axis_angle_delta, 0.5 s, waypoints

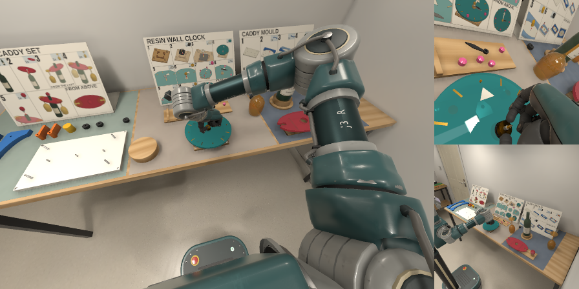R 547 -85 44, 0 0 -100, 61 -79 0, 7, tips 16 31 106, 19 63 107, 6 44 69, -10 40 61, -21 40 56. Base. Head -14 53. Camera 125 -20 493, 59 -14 -80, -24 -97 0

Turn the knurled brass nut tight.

position: -0.1 0.2 -0.1; rotation: 0.00 0.00 -1.00 65.7; gripper: 0.0; thumb: -0.1 0.0 0.0; index: 0.0 0.0 0.0; middle: 0.0 0.0 -0.1; ring: 0.0 0.0 0.0; little: 0.0 0.1 -0.1
base: 0.0 0.0 0.0
head: 0.1 -0.1
